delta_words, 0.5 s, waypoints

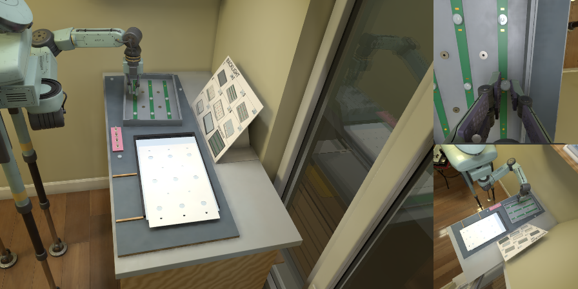R -271 827 1350, 0 100 -1, -98 -1 -19, 13. Base. Camera 913, 8 63 77, 99 -13 0

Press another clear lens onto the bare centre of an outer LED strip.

R left 1 down 16 away 26 cw 1 close 7 B500500500
